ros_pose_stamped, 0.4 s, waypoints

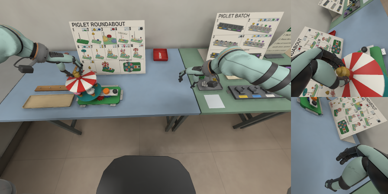R 514 -196 121, -1 0 -100, 70 71 0, 51, tips 13 8 105, 20 71 105, 5 71 106. L 504 319 187, 0 0 -100, -65 76 1, 19, tips 12 -24 104, 20 -56 105, 5 -56 105. Base. Head 1 46. Camera 170 2 518, 54 1 -84, 2 -100 0
right_pose: {position: {x: 0.5138, y: -0.1959, z: 0.1215}, orientation: {x: -0.379, y: -0.926, z: 0.002, w: 0.002}}
right_gripper: {position: 0.0505}
right_thumb: {thumb_x: 0.0129, thumb_y: 0.0079, thumb_z: 0.1046}
right_index: {index_x: 0.0203, index_y: 0.0707, index_z: 0.1053}
right_middle: {middle_x: 0.0054, middle_y: 0.0712, middle_z: 0.1057}
left_pose: {position: {x: 0.5038, y: 0.3194, z: 0.1875}, orientation: {x: 0.346, y: -0.938, z: -0.002, w: 0.002}}
left_gripper: {position: 0.0194}
left_thumb: {thumb_x: 0.0122, thumb_y: -0.0239, thumb_z: 0.1041}
left_index: {index_x: 0.0201, index_y: -0.0559, index_z: 0.1050}
left_middle: {middle_x: 0.0054, middle_y: -0.0560, middle_z: 0.1051}
base: {forward: 0.0000, left: 0.0000, turn_left: 0.000}
head: {pan: 0.017, tilt: 0.803}

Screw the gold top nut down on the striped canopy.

right_pose: {position: {x: 0.5137, y: -0.1959, z: 0.1217}, orientation: {x: -0.379, y: -0.926, z: 0.001, w: 0.002}}
right_gripper: {position: 0.0504}
right_thumb: {thumb_x: 0.0123, thumb_y: 0.0076, thumb_z: 0.1046}
right_index: {index_x: 0.0203, index_y: 0.0703, index_z: 0.1053}
right_middle: {middle_x: 0.0053, middle_y: 0.0714, middle_z: 0.1057}
left_pose: {position: {x: 0.5038, y: 0.3182, z: 0.1885}, orientation: {x: 0.008, y: -1.000, z: 0.002, w: -0.002}}
left_gripper: {position: 0.0044}
left_thumb: {thumb_x: 0.0142, thumb_y: -0.0344, thumb_z: 0.1006}
left_index: {index_x: 0.0190, index_y: -0.0494, index_z: 0.1033}
left_middle: {middle_x: 0.0048, middle_y: -0.0494, middle_z: 0.1029}
base: {forward: -0.0001, left: 0.0000, turn_left: 0.000}
